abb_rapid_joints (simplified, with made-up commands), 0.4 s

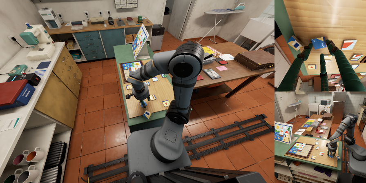R joints 38 -90 8 131 -31 59 89, 366 35 37, 8 -23 -97, 67 73 -12, 57. Torso joints 700. Base. Head -10 52. Camera 14 156 647, 60 -11 -79, -18 -98 0
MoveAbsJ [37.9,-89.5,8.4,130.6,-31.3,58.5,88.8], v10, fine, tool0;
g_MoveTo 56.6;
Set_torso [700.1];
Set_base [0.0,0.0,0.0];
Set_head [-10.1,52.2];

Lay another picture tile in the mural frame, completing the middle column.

MoveAbsJ [36.7,-84.5,7.2,124.8,-32.5,64.2,76.9], v100, fine, tool0;
g_MoveTo 51.6;
Set_base [0.0,0.1,0.0];
Set_head [-10.2,52.2];
